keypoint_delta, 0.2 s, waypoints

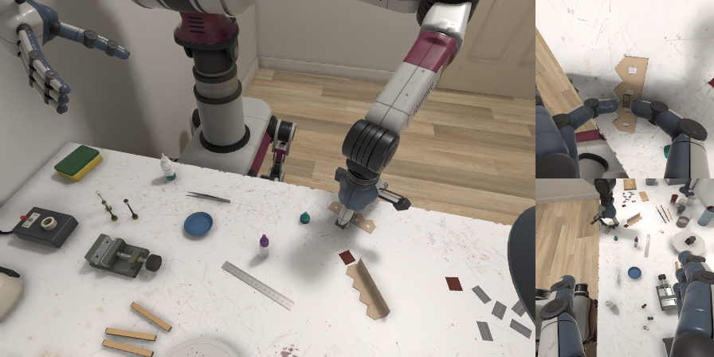R -292 258 468, 77 58 -26, -31 -3 -95, 126, tips 0 -75 145, 23 74 147, 0 74 147, -23 74 147. L 186 582 410, 9 99 11, -63 14 -77, 14, tips 0 17 129, 23 -103 129, 0 -15 131, -23 -100 131. Camera 588, -1 75 67, 100 1 0

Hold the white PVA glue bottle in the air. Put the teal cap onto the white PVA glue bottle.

R500500500 L500497500503500503497501497t500500500i500501500m500500500r500497497
